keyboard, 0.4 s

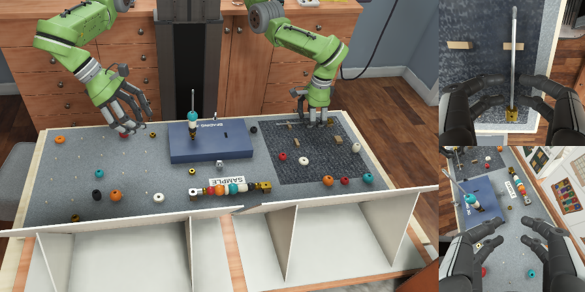R -163 573 641, 64 76 -12, -19 0 -98, 30, tips 18 -23 147, 18 23 147, -18 23 147, -18 -23 147. L 333 727 847, 0 100 0, -16 0 99, 20, tips 18 18 130, 18 -18 130, -18 -19 130, -18 19 130. Base. Camera 757, 4 71 70, 100 -6 0

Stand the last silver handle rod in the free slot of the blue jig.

R> x1 L> f8 x3 thumb 0 0 1 index 0 0 1 middle 0 0 1 ring 0 0 1
